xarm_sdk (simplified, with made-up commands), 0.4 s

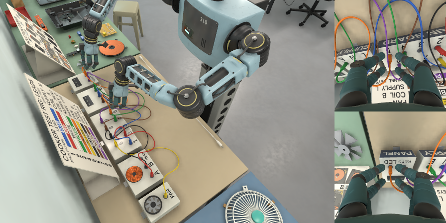R 482 -383 113, 31 0 -95, -1 100 0, 20, tips 19 -18 131, 19 18 131, -19 18 131, -19 -19 131. L 478 -73 114, 30 -7 -95, 23 97 0, 20, tips 19 18 131, 19 -18 131, -19 -19 131, -19 19 131. Base. Camera 664 572 912, -36 -48 -80, -83 55 4
right.set_servo_cartesian([482.4, -383.3, 112.7, 180.0, 18.0, -179.2])
right.set_gripper_position(153)
right.move_thumb(18.5, -18.1, 131.2)
right.move_index(18.6, 18.2, 131.0)
right.move_middle(-18.6, 18.5, 130.9)
right.move_ring(-18.6, -18.7, 131.0)
left.set_servo_cartesian([477.5, -72.8, 113.7, -180.0, 18.1, 166.8])
left.set_gripper_position(152)
left.move_thumb(18.7, 18.1, 131.1)
left.move_index(18.6, -18.1, 131.2)
left.move_middle(-18.6, -18.6, 130.8)
left.move_ring(-18.6, 18.6, 130.9)
base.move(0.0, 0.0, 0.0)

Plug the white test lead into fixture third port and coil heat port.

right.set_servo_cartesian([443.0, -384.3, 153.1, 186.6, 9.8, -168.5])
right.set_gripper_position(151)
right.move_thumb(18.5, -18.3, 131.3)
right.move_index(18.6, 17.9, 131.5)
right.move_middle(-18.6, 18.1, 130.8)
right.move_ring(-18.6, -18.4, 130.9)
left.set_servo_cartesian([437.3, -20.5, 155.3, -186.5, 8.9, 157.6])
left.set_gripper_position(156)
left.move_thumb(18.7, 18.7, 131.2)
left.move_index(18.6, -18.6, 130.8)
left.move_middle(-18.6, -19.1, 130.6)
left.move_ring(-18.6, 19.1, 130.7)
base.move(-0.1, -0.1, 0.0)
